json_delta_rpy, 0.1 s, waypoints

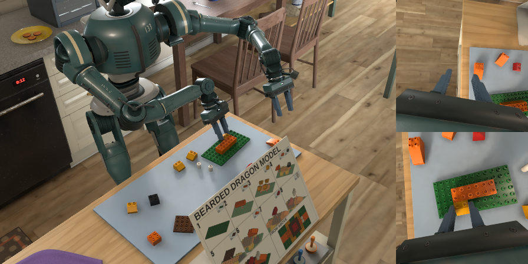R 400 184 38, 41 11 -90, 26 -97 0, 30. L 518 389 125, 46 -1 -89, -1 -100 1, 47. Base. Camera 1428 -638 1088, -65 44 -62, 59 81 -4

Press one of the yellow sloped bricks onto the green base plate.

{"right": {"position": {"x": 0.0, "y": 0.0, "z": -14.0}, "rotation": {"roll": -0.1, "pitch": 0.4, "yaw": 0.0}, "grip": 0.00}, "left": {"position": {"x": 0.7, "y": 0.2, "z": -0.8}, "rotation": {"roll": 0.0, "pitch": 0.1, "yaw": 0.0}}, "base": {"forward": -0.3, "left": 0.0, "turn_left": 0.0}}
